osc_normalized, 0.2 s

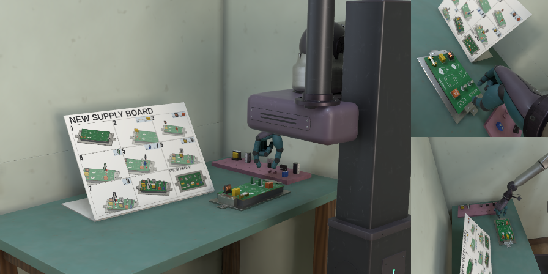R 418 -165 89, -3 8 -100, 79 61 3, 18, tips 15 24 124, 15 70 126, 7 44 74, -10 40 66, -22 40 58. Base. Camera -822 1009 513, 78 -59 -20, -60 -80 0

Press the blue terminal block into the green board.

[0.043, -0.171, 0.014, 0.045, 0.035, -0.544, 0.63, 0.000, 0.000, 0.000, 0.000, 0.000, 0.000, 0.000, 0.000, 0.000, 0.000, 0.000, 0.000, -0.001, -0.007, 0.003, 0.000, 0.000, 0.000]
